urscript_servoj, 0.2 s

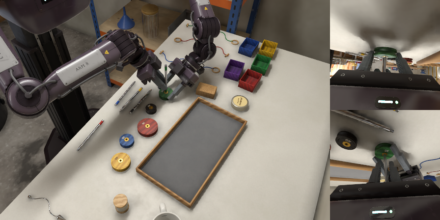R joints 49 13 -82 101 -51 -61 109, 417 127 860, 47 31 -82, -54 84 1, 20. L joints 73 48 -112 82 -39 44 20, 423 133 819, -27 -75 -60, 94 -34 0, 54. Torso joints 756. Camera 846 -446 1571, -38 51 -77, 81 59 0
servoj([0.8557, 0.2328, -1.4288, 1.7633, -0.8939, -1.0661, 1.8999]) # right
rq_move(209) # right
servoj([1.2682, 0.8411, -1.9474, 1.4335, -0.6728, 0.7686, 0.3424]) # left
rq_move(130) # left
set_torso([0.756])

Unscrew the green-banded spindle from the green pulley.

servoj([0.6234, 0.0105, -1.2478, 1.6041, -0.9780, -1.5344, 2.1648]) # right
servoj([1.2682, 0.8421, -1.9470, 1.4346, -0.6725, 0.7677, 0.3427]) # left
rq_move(152) # left
